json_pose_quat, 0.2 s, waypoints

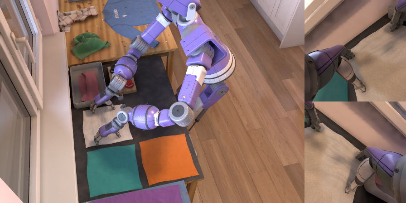R 558 93 -1, 1 0 -100, 100 0 1, 96, tips 15 -12 123, 21 106 124, 4 107 126, -13 107 121. L 558 286 2, 2 0 -100, -100 1 -2, 96, tips 15 13 123, 22 -105 124, 4 -106 125, -12 -107 121. Base. Camera 519 1186 1392, -14 -61 -78, -97 23 -1
{"right": {"position": [0.558, 0.093, -0.001], "rotation": [0.005, 0.708, 0.706, 0.002], "gripper": 0.096, "thumb": [0.015, -0.012, 0.123], "index": [0.021, 0.106, 0.124], "middle": [0.004, 0.107, 0.126], "ring": [-0.013, 0.107, 0.121]}, "left": {"position": [0.558, 0.286, 0.002], "rotation": [0.005, -0.705, 0.709, -0.006], "gripper": 0.096, "thumb": [0.015, 0.013, 0.123], "index": [0.022, -0.105, 0.124], "middle": [0.004, -0.106, 0.125], "ring": [-0.012, -0.107, 0.121]}, "base": [0.000, 0.000, 0.000]}

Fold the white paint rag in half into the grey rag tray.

{"right": {"position": [0.558, 0.093, -0.005], "rotation": [0.004, 0.708, 0.706, 0.002]}, "left": {"position": [0.559, 0.286, -0.002], "thumb": [0.015, 0.013, 0.122], "ring": [-0.012, -0.107, 0.122]}}
